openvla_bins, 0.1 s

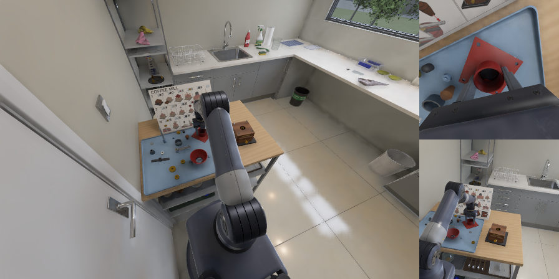R -53 -51 982, 1 65 76, 97 -19 15, 58. Base. Camera 747, 0 -64 -76

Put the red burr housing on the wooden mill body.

128 128 128 128 128 128 103 128 128 128
